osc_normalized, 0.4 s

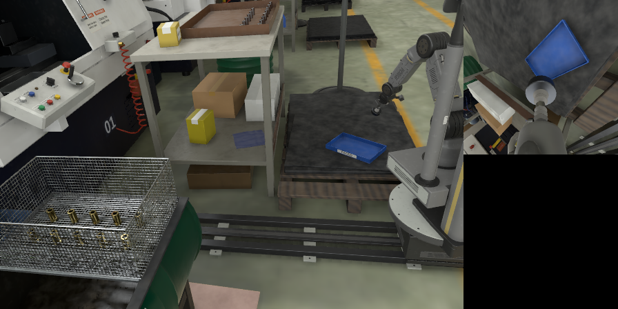R 588 23 349, 53 3 -85, -84 -13 -53, 0. Base. Camera -1123 1020 1246, 85 -9 -51, -16 -98 -9

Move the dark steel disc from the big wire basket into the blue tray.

[0.233, 0.052, -0.547, -0.015, 0.264, 0.017, 1.00, 0.000, 0.000, 0.000]
